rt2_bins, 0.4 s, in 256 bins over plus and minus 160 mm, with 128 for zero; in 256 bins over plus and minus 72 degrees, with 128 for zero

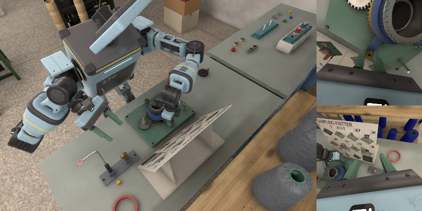R 530 -243 1176, 63 31 -71, 44 -90 0, 60. L 516 48 919, 0 0 -100, -36 93 0, 23. Base. Camera 911 -336 1750, -49 38 -78, 66 75 -4

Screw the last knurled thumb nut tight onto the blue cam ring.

0 128 128 128 128 128 128 116 128 128 128 127 128 46 254 128 128 128
